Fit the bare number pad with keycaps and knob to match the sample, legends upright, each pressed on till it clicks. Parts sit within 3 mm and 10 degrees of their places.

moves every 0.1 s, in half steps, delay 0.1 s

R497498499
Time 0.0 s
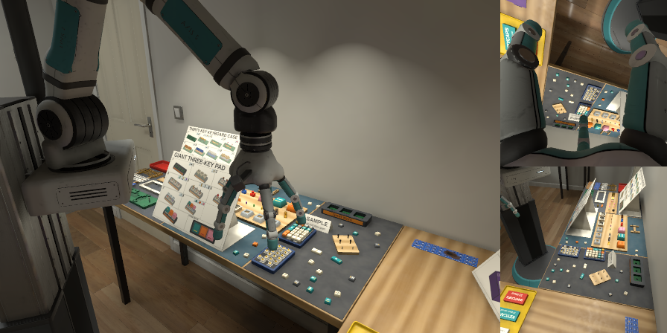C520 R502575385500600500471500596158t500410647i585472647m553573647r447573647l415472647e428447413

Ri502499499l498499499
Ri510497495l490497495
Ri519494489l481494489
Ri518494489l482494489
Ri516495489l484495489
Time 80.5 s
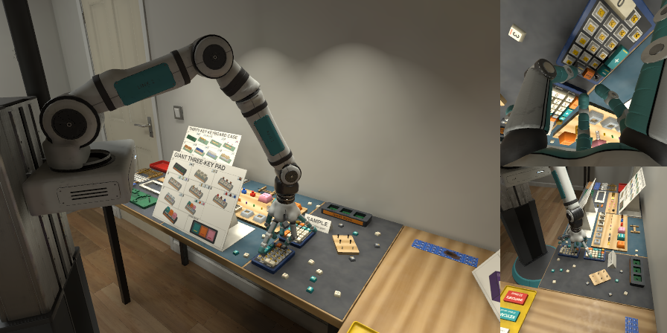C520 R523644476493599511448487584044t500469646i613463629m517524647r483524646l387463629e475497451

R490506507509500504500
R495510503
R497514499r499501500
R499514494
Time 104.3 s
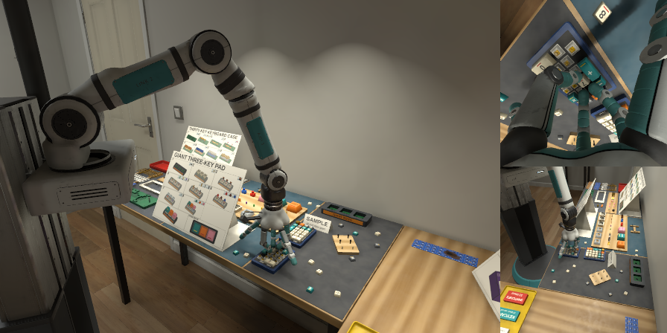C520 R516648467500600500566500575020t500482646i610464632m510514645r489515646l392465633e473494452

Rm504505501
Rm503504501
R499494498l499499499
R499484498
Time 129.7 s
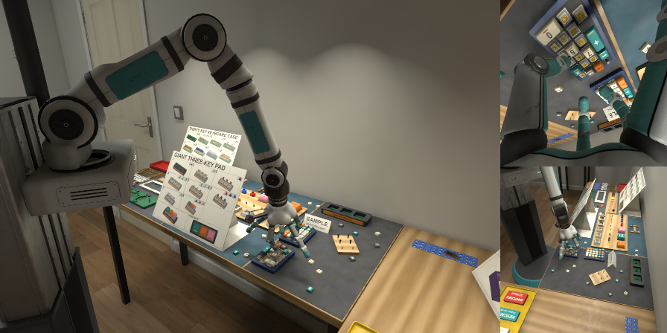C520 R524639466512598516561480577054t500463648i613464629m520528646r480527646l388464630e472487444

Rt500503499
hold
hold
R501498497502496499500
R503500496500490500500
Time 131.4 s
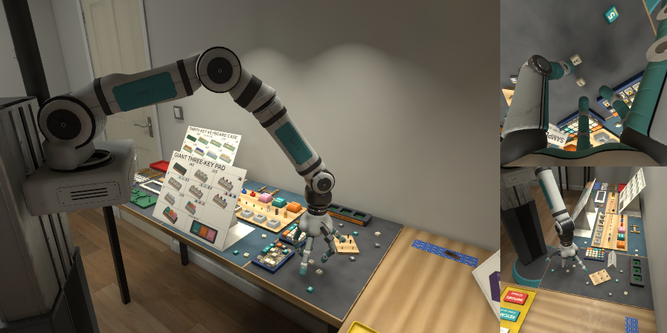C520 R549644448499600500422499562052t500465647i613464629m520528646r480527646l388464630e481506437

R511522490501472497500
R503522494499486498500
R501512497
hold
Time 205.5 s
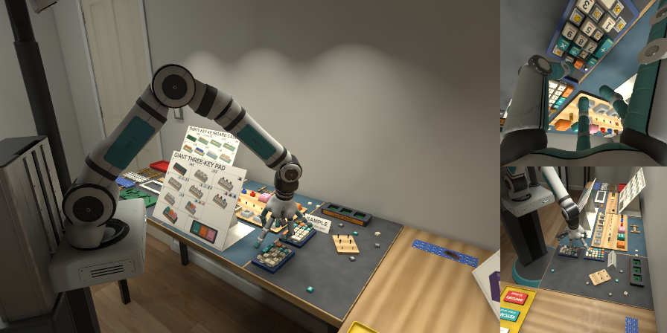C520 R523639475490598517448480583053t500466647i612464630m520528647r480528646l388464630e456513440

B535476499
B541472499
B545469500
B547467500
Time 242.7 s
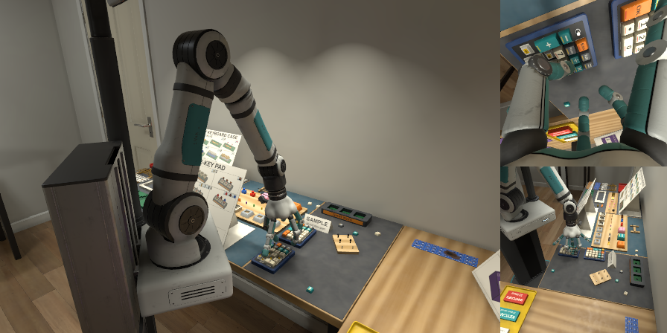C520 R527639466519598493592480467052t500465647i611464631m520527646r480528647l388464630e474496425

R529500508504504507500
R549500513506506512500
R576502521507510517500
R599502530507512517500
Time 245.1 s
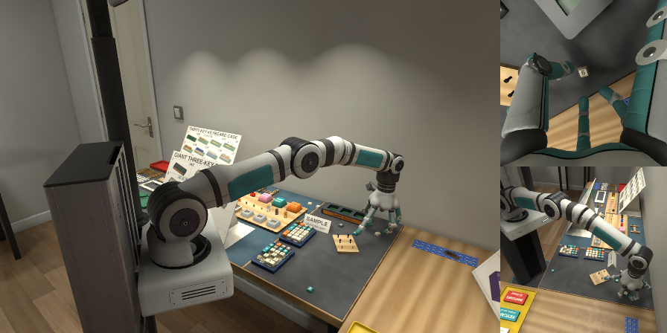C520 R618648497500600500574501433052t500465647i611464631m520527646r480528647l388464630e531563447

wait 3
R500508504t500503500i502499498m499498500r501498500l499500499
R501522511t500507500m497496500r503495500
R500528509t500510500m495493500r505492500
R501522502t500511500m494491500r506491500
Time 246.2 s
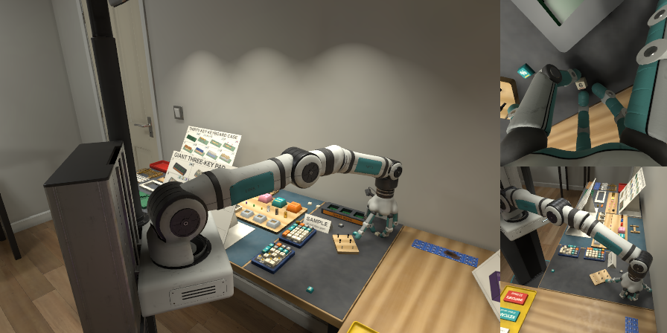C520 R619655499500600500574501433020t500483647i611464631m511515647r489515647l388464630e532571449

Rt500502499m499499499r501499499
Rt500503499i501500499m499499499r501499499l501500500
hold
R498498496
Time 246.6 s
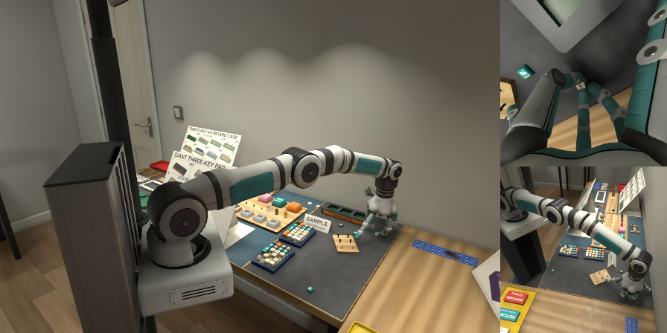C520 R618655499500600500574501433013t500486647i610464631m509512646r491512647l389464631e532571449

Ri501499499
hold
R498496496
R498494496
R499492498
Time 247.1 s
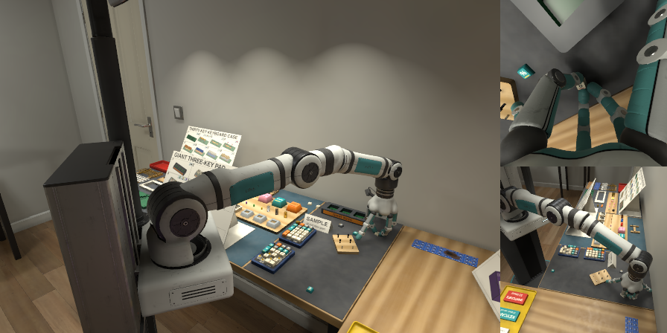C520 R618655499499600500574501433012t500486647i611464631m508511646r492512647l393465634e532570449

R497484499l496499497
R496476497
R498464496
R497460495
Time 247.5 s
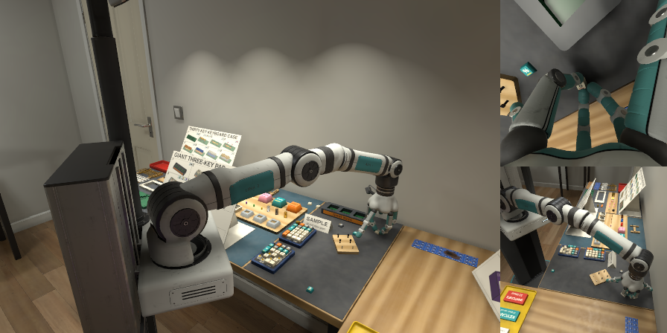C520 R619651499500600500574501433012t500486647i611464631m508511646r492512647l390464632e532568449

R496470497
R496488497
hold
hold
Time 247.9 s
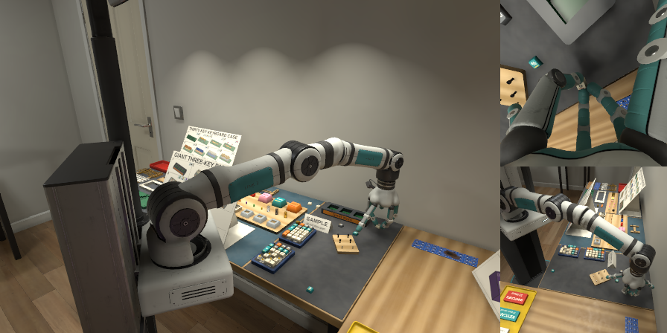C520 R618647499500600500574501433012t500486647i611464631m508511646r492512647l389464631e531566448

R493488495
R487480493499502498500
R473478487499508498500
R455486478500516500500
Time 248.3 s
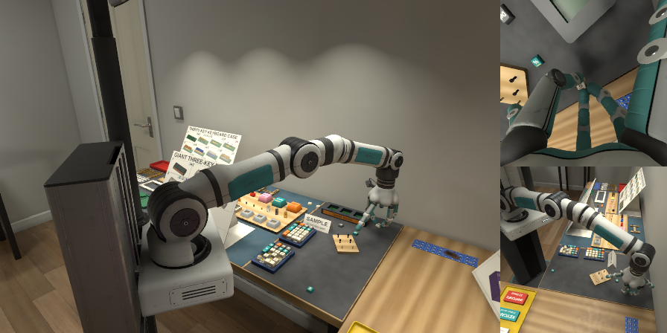C520 R617644498500600500573500432012t500486647i611464631m508511646r492512647l389464631e529557448

R440488471500520500500
R429492467500524500500
R421496465500526500500
R408498458501532502500
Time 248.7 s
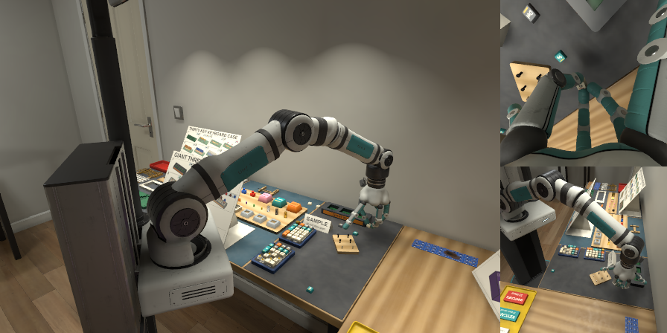C520 R604643492501600500561500421012t500486647i611464631m508511646r492512647l389464631e521536444

R396498453501536502500
R388498450500538500500
R384500450498538501500
R383500448499540503500
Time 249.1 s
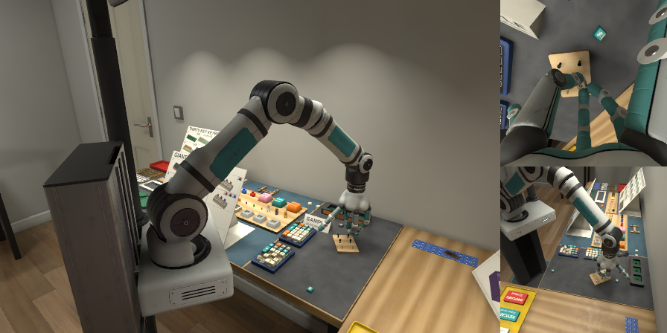C520 R581643482501600500537500407012t500486647i611464631m508511646r492512647l389464631e508518438

R382500447499540503500
R382498447499540503500
R383498448501540502500
R383500448501540502500
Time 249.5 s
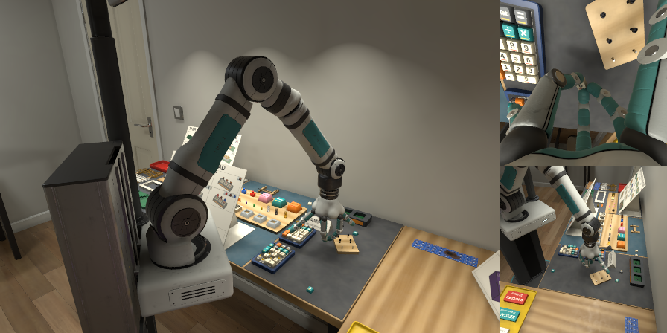C520 R556643471501600500508500400012t500486647i611464631m508511646r492512647l389464631e494505431

R385500449499538503500
R394500452498536501500
R404502455498532501500
R423506466501526502500
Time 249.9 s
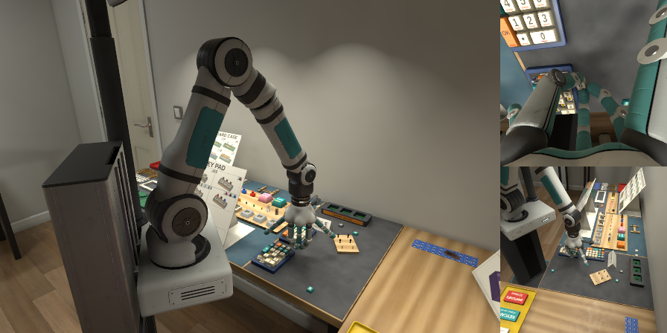C520 R532643461501600500479500402012t500486647i611464631m508511646r492512647l389464631e481498424

R447510476501518502500
R469512484499510503500
R486512491498506501500
R496508497500502500500
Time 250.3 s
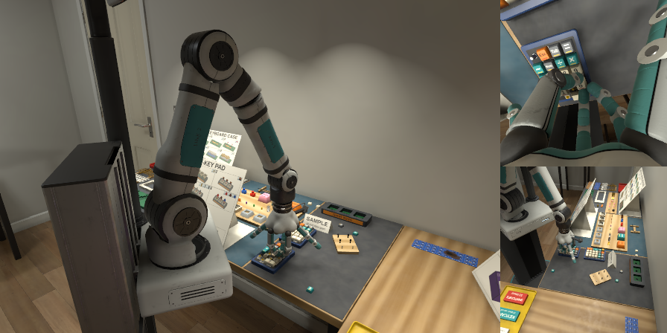C520 R522645456500600500468500405012t500486647i611464631m508511646r492512647l389464631e478497423

R497502499
hold
hold
R499502498
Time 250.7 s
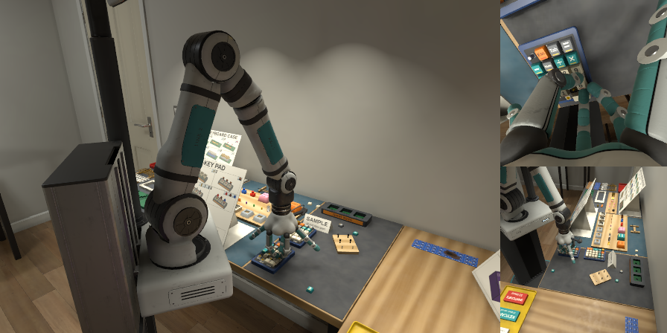C520 R521646456500600500467500406012t500486647i611464631m508511646r492512647l389464631e479497423

R499504498
R499508498
R499510498
hold
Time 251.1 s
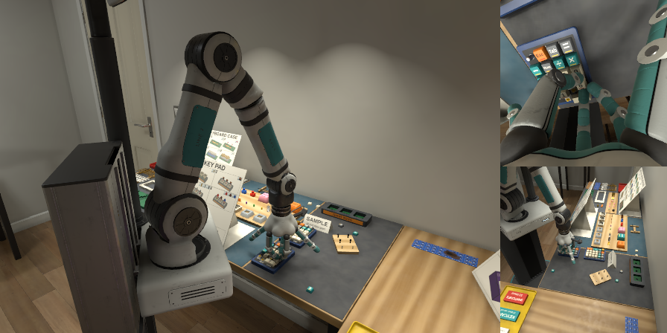C520 R521648456500600500467500406012t500486647i611464631m508511646r492512647l389464631e480498424

hold
R499500498
hold
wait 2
R502500499
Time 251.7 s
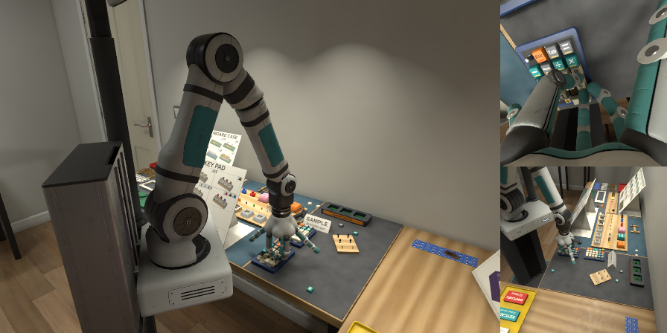C520 R521648457500600500467500406012t500486647i611464631m508511646r492512647l389464631e480498425

hold
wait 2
Rr500499500
Rt500501500r501500500
Rt500499500m500501500r500501500
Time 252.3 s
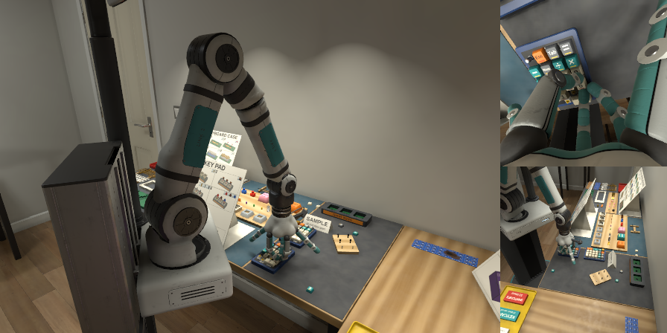C520 R522648457500600500467500406012t500487647i611464631m508511646r492513647l389464631e481498425

Rm501501500r499501500
Rt500498500m501502500
Rt500498500m502502500r499502500
Rt500493500m503504500r496505500
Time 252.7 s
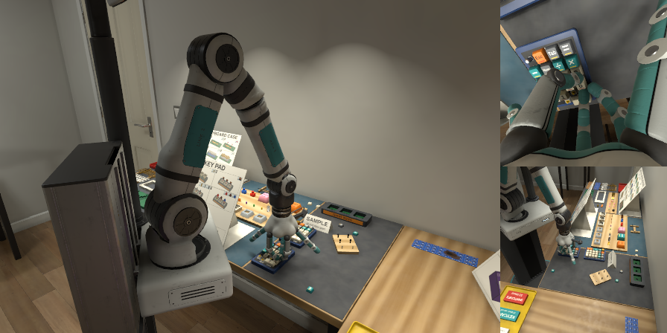C520 R522648457500600500467500406015t500485646i611464631m509512646r491513646l389464631e481498425

Rt500491500i501500499m504505500r495507500l499500499
Rt500490500r494507500
Rt500493500m502503501r495506501l498499498
R499494498i502499498r496504501
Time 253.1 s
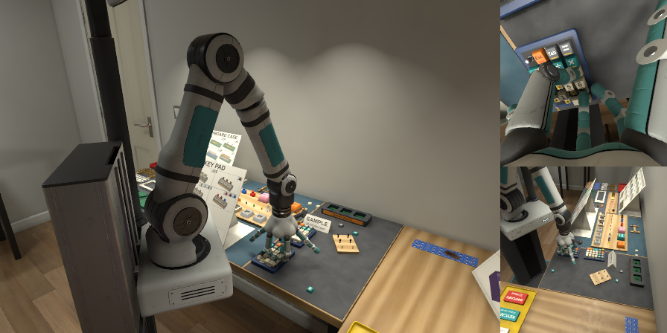C520 R522648457500600500467500406030t500476646i610464632m512517646r486519646l388464630e481498425

R499484498i503499497
R498482496
Rt500503500r502498500
Rt500504500r503497500
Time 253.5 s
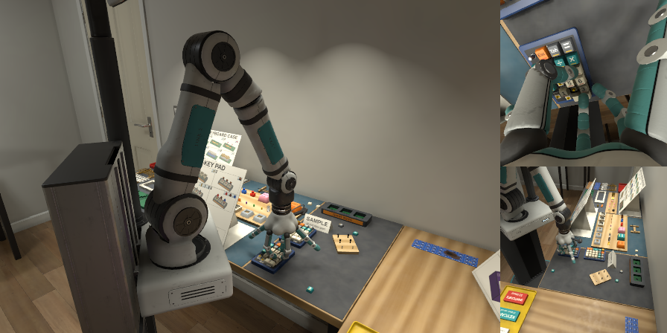C520 R521646456500600500467500406033t500474646i611464631m513518647r484521647l387463629e479497423

hold
Rr502498500
R499498498
R498498496498500501500t500498501m502502500r499501500
R494492489493500504500t500494501m504505500r496504500
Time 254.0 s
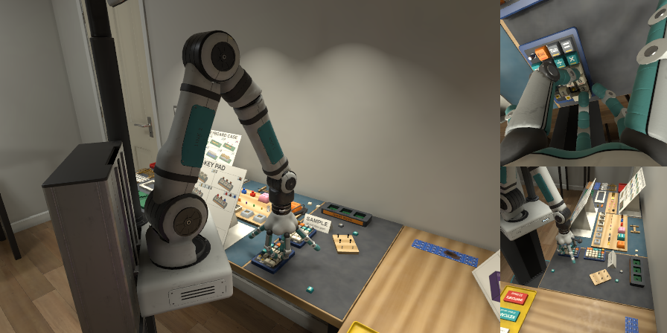C520 R521646456500600500467500406028t500478646i611464631m513518647r487518647l387463629e479497423

R488488481485500506500t500491500m506508500r494507500
R484490474480500508500t500490500m506508500r494508500
R483496473478500509500m504506500
R488502477483500507500
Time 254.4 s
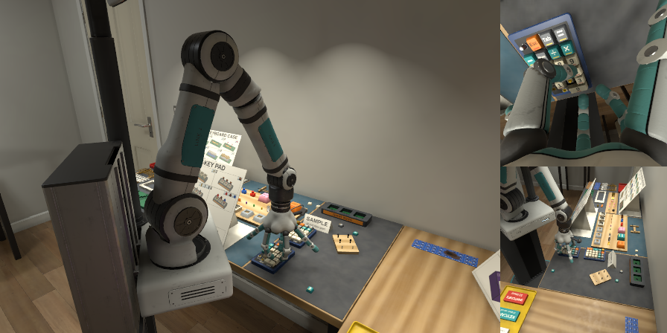C520 R519644452495599488467487406046t500468647i611464631m518525647r482525647l387463629e479497424

R493506486490500503500r499502500
R497510495
R499514498
R501514502
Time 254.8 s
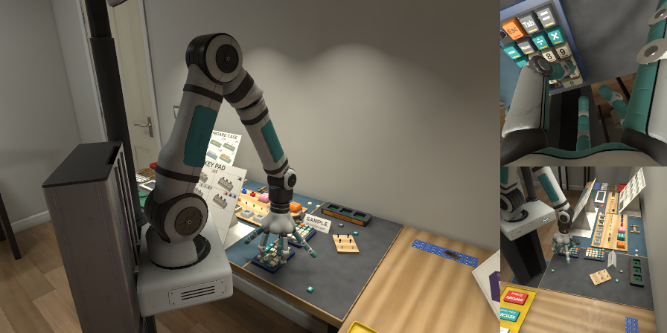C520 R517646450493598482468480407051t500466647i611464631m520527647r480527647l387463629e481498427

R502514504
R500518504t500497501
R500520504498500501500t500494502
R500522500t500491504
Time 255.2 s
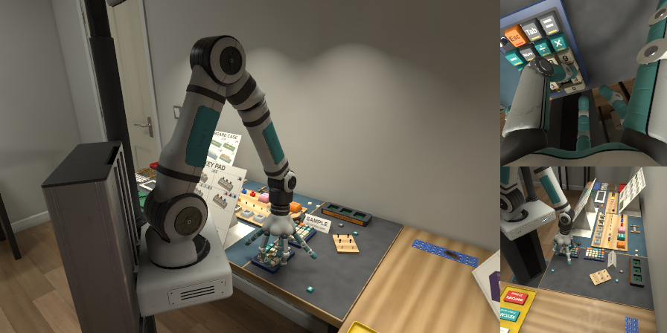C520 R518648452494598483468481407047t500474643i611464631m520527647r480527647l387463629e483499429

R499524498t500487506
R498528496t500483508
R497530495t500479509
R496528493t500475511
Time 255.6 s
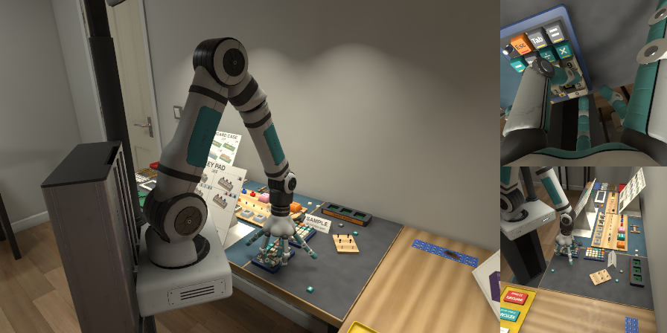C520 R519650453494598483468482407042t500480639i611464631m520527647r480528647l387463629e484500430

Rt500470513
R495514487t500467513
R493502483t500464514
R493494481t500462512
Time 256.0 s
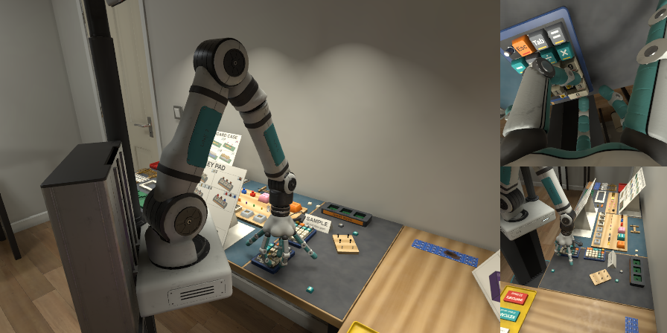C520 R518649452494598483468482407045t500477641i611464631m520527647r480528647l387463629e483499428

R494488480t500464509
R496480488
R499470498
R492466502t500491500
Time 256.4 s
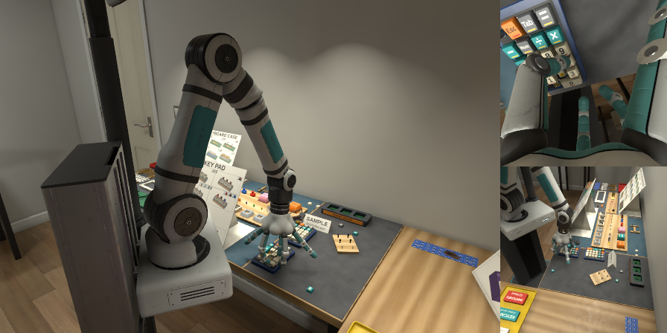C520 R517644449493598482468481407066t500445651i611464631m520527647r480528647l387463629e478497424

R484468499t500507499
R486480498t500521497
Rt500522496
Rt500516496
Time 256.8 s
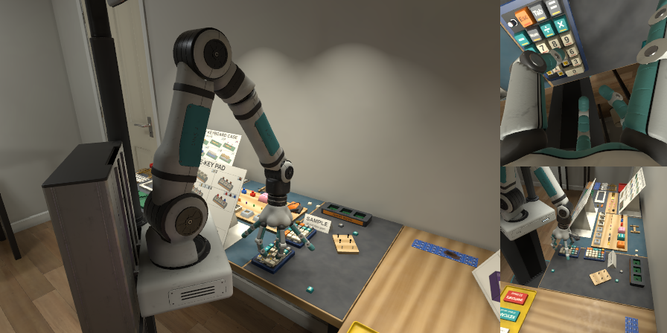C520 R515639450493598482468480407060t500454650i611464631m520527647r480528647l387463629e474496422

Rt500508498
hold
hold
hold
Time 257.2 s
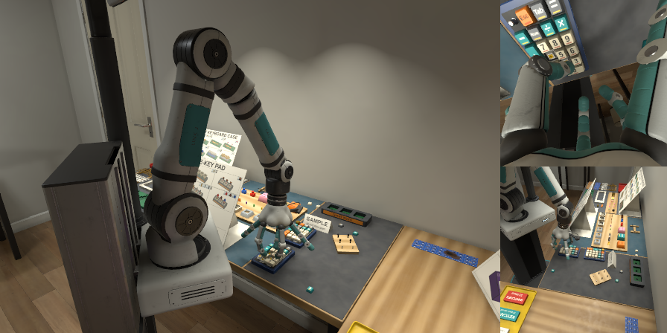C520 R515639450493598481468480407052t500466647i611464630m520527647r480528647l387463629e474496422

R501500497
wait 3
R498494496
R498490496
R499490498
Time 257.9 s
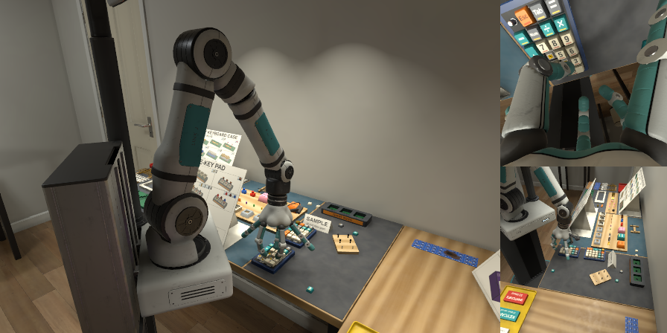C520 R515639450493598481468480407052t500466647i611464630m520527647r480528647l387463629e474495421

R499492498
hold
hold
hold
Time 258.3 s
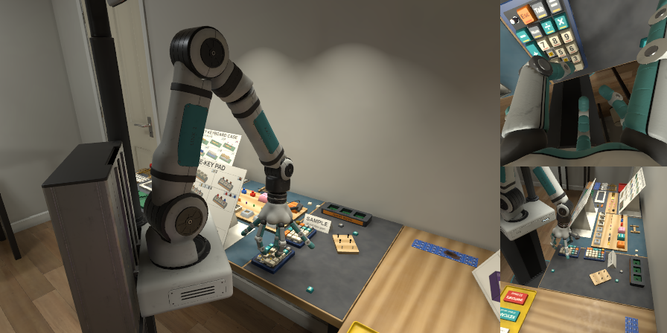C520 R515637450493598481468480407052t500466647i611464630m520527647r480528647l387463629e473495421

Rt500497501i501500499m502503501r498502501l501501501
Rt500484504i494502504m510513504r490513504l508503506
Rt500467504i485505511m521529504r479529504l517506512
Rt500456501i478507514m528539500r472539500l523507515
Rt500461496i481506510m525534496r475534496l520506512
Rt500475495
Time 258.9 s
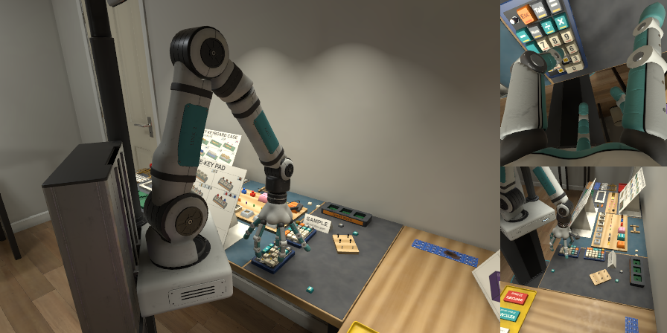C520 R515637450493598481468480407128t500428651i592470645m542558651r458558651l405469642e473495421

Rt500487496
hold
Ri501500499
Rt500499500
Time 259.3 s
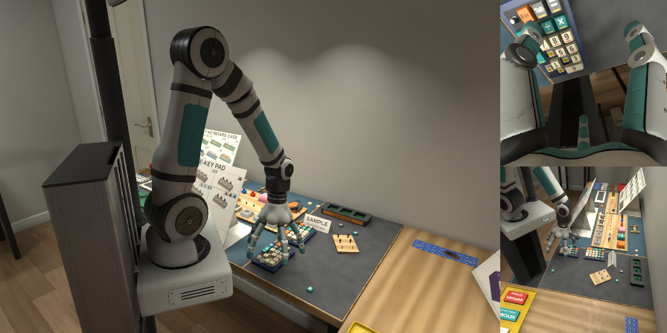C520 R515637450493598481468480407158t500410647i585472647m553572647r447573647l414472647e473495421

R502498499500498500500t500509500i497501500m498497500r502497500l504501500
R505496502t500513500i494502500m496495500r504494500l507503500
R512496510504492498500t500512500i491503500m494492500r506492500l510503500
R525496521512484496500t500509500i490503500m494492500r506492500l510503500
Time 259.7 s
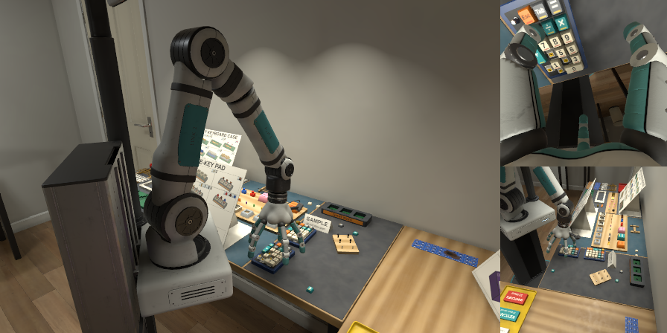C520 R516637451493598481469480407151t500419647i581474647m550568647r450568647l419474647e473495421

R544496536516474496500t500506500i490503500m494491500r506492500l510503500
R561498552517464498500t500505500i490503500m493491500r506491500l510503500
R574500563517454498500t500504500i490503500m493491500r506492500l510504500
R583498572520448499500t500505500i490503500m493491500r506491500l510504500
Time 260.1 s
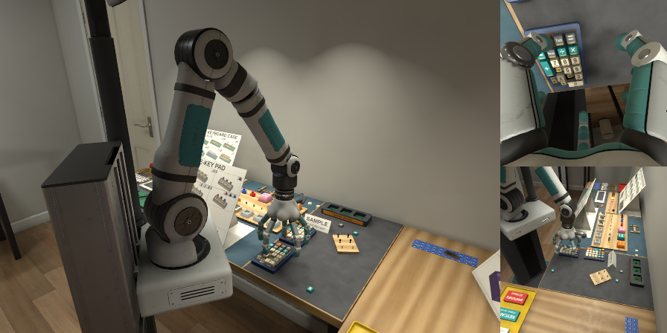C520 R527637460498600492491491401128t500427647i569478647m542558647r457558647l431478647e479497424

R586498574515446499500t500506500i490504500m494491500r506491500l510504500
R589498575509446500500t500507500i490504500m494491500r507491500l511503500
R588500578503446501500t500508500i490504500m493491500r507491500l511503500
R585500577502446499500t500508500i489503500m493491500r507491500l511503500
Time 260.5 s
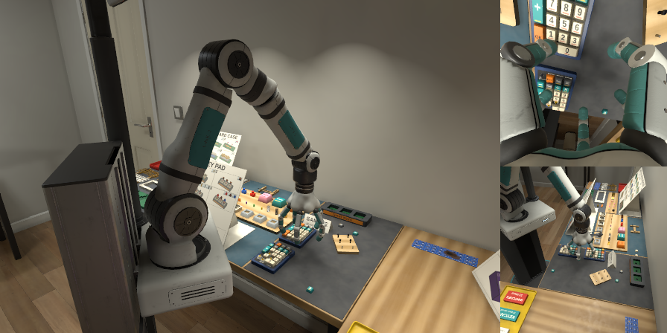C520 R546637478499600500532500405107t500434647i557482647m535548647r465548647l443482647e491505434

R585498577501446497500t500508500i489503500m493491500r507491500l511504500
R587496576502448499500t500508500i489503500m493490500r507491500l511504500
R584498574502448499500t500509500i488504500m493490500r507490500l512504500
R578498567502452499500t500510500i488504500m493490500r507490500l512504500
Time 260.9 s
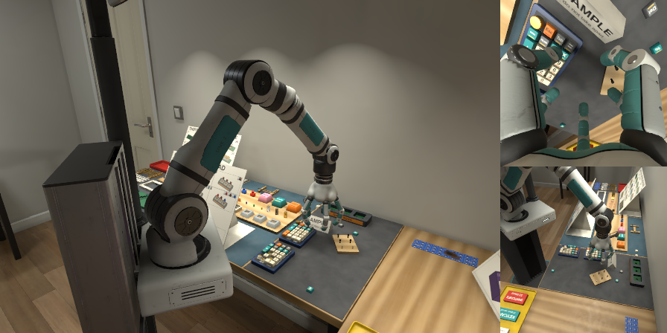C520 R565637495499600500566500425083t500444647i545485647m527537647r473538647l456486647e503517444

R566498558502460499500t500511500i488504500m493490500r507490500l512504500
R550498544502468499500t500511500i488504500m493490500r507490500l512504500
R532496526501480497500t500511500i488504500m493490500r507490500l512504500
R515496512501490497500t500511499i488504499m493491499r507490499l512504499
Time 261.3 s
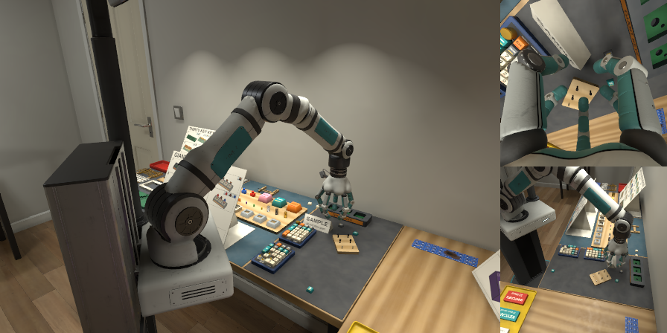C520 R579637507499600499585501447056t500457647i531490647m519526647r481527647l469490647e510527450

R505498504502496499500t500511499i494502499m496495499r504495499l506502499
Rt500512499i495502499m497496499r504495499l505501499
Rt500511500
Rt500501499i495502498m497496498r503495498l505502498
